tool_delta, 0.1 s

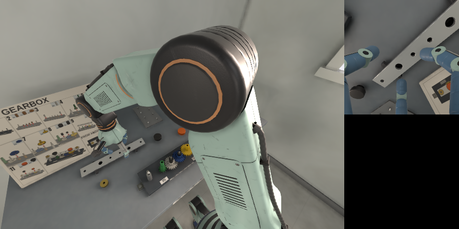R -222 494 302, 1 100 0, -74 1 67, 64, tips 0 -44 146, 33 19 145, -33 19 146. Base. Camera 569, 0 69 72, 100 0 0

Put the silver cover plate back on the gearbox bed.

R516527520499501517506t500501501i505503501m496503501
